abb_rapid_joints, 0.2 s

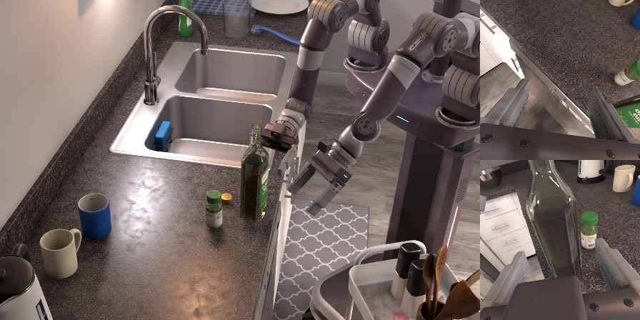R joints -13 27 54 85 -15 -60 3, 577 -18 139, 86 43 -29, 45 -89 0, 94. L joints 5 18 44 77 115 10 55, 628 205 189, 71 -9 -70, -14 -99 -1, 80. Torso joints 821. Camera 1500 1155 1189, -48 -67 -57, -82 57 2
T_ROB_R: MoveAbsJ [-13.1,27.4,54.4,84.8,-14.8,-60.3,3.3], vmax, fine, tool0;
T_ROB_R: g_MoveTo 94.0;
T_ROB_L: MoveAbsJ [5.1,17.6,43.9,77.5,114.9,9.9,55.5], vmax, fine, tool0;
T_ROB_L: g_MoveTo 79.8;
Set_torso [821.2];

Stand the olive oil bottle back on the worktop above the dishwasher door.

T_ROB_R: MoveAbsJ [-12.7,17.5,53.2,94.9,-14.6,-50.5,4.2], vmax, fine, tool0;
T_ROB_L: MoveAbsJ [6.6,11.1,43.4,85.1,113.0,10.8,56.3], vmax, fine, tool0;
